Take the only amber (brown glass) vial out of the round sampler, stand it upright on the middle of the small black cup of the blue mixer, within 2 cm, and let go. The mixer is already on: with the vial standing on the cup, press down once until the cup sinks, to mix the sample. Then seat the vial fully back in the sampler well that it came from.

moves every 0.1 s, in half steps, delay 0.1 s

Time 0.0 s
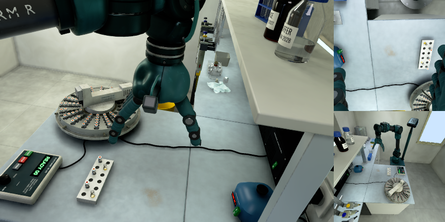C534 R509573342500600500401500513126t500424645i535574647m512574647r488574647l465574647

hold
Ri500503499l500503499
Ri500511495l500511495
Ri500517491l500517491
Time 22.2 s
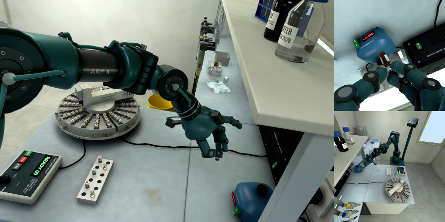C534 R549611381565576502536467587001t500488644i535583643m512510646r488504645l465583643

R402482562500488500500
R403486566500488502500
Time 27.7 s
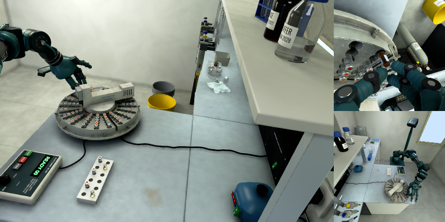C534 R430629480544580540482464591001t500488644i535583643m512510646r488504645l465583643

R497512495505500495500
R497512495505500497500
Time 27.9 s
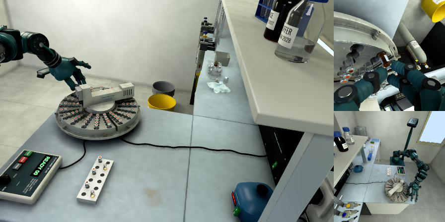C534 R429630480546579542481463591001t500488644i535583643m512510646r488504645l465583643

R498510498
R500510500500500498500
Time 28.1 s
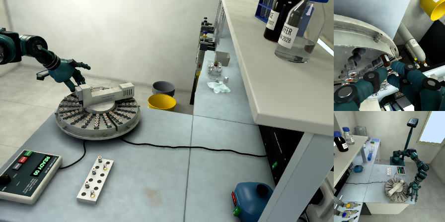C534 R429631480546577543481461590001t500488644i535583643m512510646r488504645l465583643

R502508500
hold
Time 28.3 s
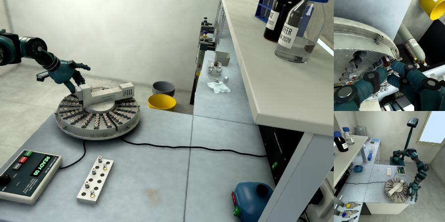C534 R429632480547577543480461590001t500488644i535583643m512510646r488504645l465583643

hold
hold
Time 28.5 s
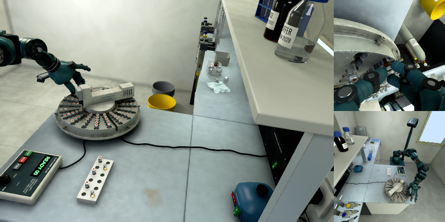C534 R429633480547577543480461590001t500488644i535583643m512510646r488504645l465583643

Rt500502500m500496499
Rt500501500m500499500
Rt500499500m500501500r500501500
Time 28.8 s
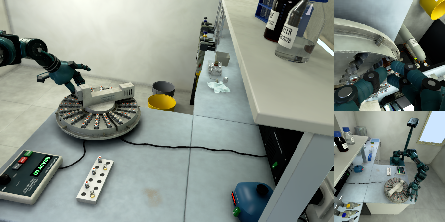C534 R429633480547577543480461590001t500487644i535583643m512510646r488504645l465583643

hold
Rt500499500m500501500r500502500
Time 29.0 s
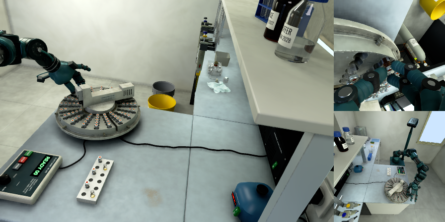C534 R429633480547577543480461590002t500487644i535583643m512511647r488504645l465583643

Rt500498500m500501500r500502500
Rt500496499m500503499r500503500
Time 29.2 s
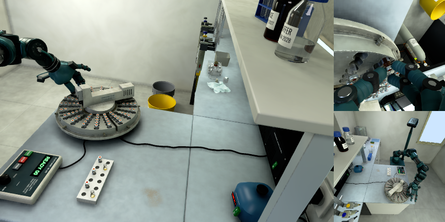C534 R429633480547577543480461590004t500486644i535583643m512512647r488505645l465583643

Rr500503500
Rt500498500i500507496m500502500r500506501l500507496
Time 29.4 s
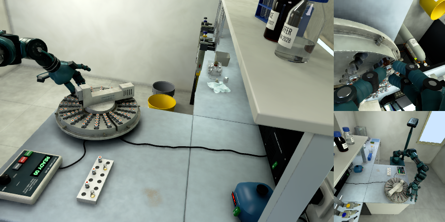C534 R429633480547577543480461590006t500485644i535583643m512513647r488506645l465583643

Ri500512492r500507501l500512492
R498492498t500497501i500515490m500503501r500508501l500513491
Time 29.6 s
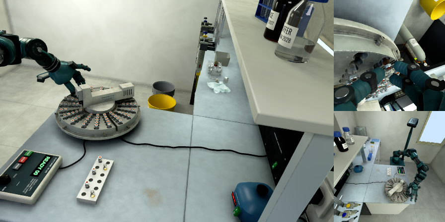C534 R429633480547577543480461590010t500484643i535586641m512515646r488510646l465586641

R495476497t500494501i500513491m500506500r500510501l500511493
R488456491t500490501i500509494m500509500r500511501l500507495
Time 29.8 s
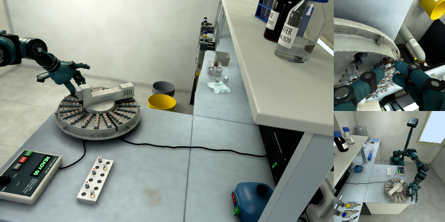C534 R429632479547577543480461590014t500483644i535595635m512516647r488514646l465594635

R479440483t500488500m500511500r500512500l500506495
R476436478t500487500i500502498m500512500r500512500
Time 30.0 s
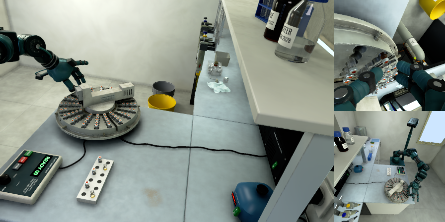C534 R428628479547577543480461590022t500480644i535601631m512520647r488519647l465600632

R478448479t500487500m500512500r500512500
R486466482t500487500m500512500r500512500
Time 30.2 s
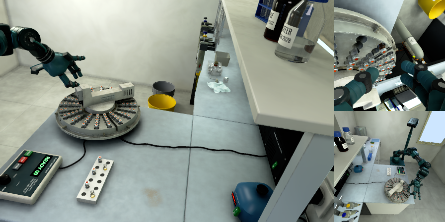C534 R425620476547577544480461590039t500471644i535601631m512528647r488528647l465598633

R492484490i500503497m500508500r500508500
hold
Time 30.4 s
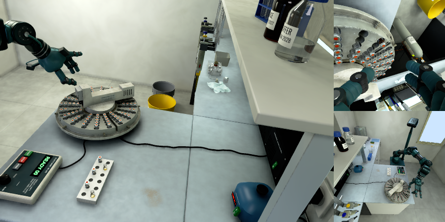C534 R424618475547577544480461590049t500467645i535600631m512534647r488533647l465598633

hold
hold
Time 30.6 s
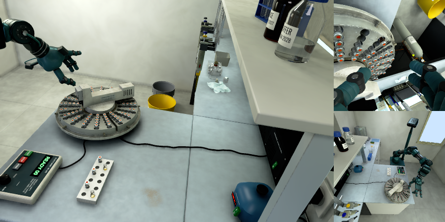C534 R424617474547577543480461590057t500462644i535600631m512537647r488537647l465598633

hold
hold
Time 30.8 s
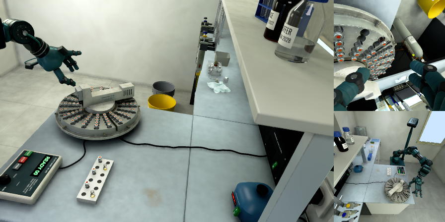C534 R424617474547577543480461590058t500461644i535600631m512538647r488537647l465598633

hold
hold
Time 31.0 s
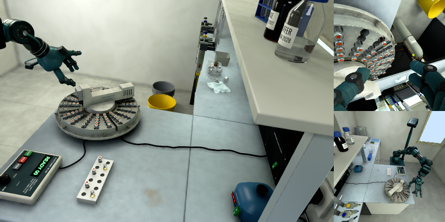C534 R424617474547577543480461590059t500461644i535600631m512538647r488538647l465598633

hold
hold
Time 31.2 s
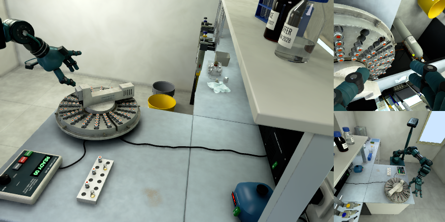C534 R424617474547577543480461590059t500461644i535600631m512538647r488538647l465598633

hold
hold
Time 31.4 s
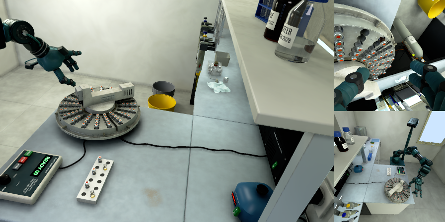C534 R424617474547577543480461590059t500461644i535600631m512538647r488538647l465598633

done
